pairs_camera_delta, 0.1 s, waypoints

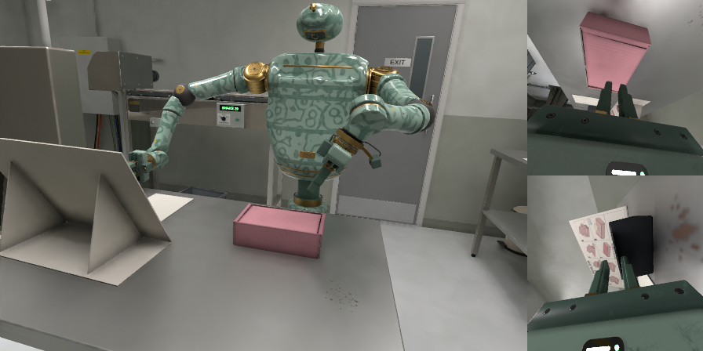R -486 -2 1086, -27 33 -91, -3 94 35, 22. L 122 28 776, -53 78 32, -24 23 -94, 13. Base. Camera 400, 4 -96 -28

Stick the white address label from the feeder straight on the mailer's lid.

R: position x=-2 y=+2 z=-6 rotation rx=+0.0 ry=+0.0 rz=+0.1 | L: position x=+0 y=+0 z=+0 | base forward=+0 left=+0 turn_left=+0.0
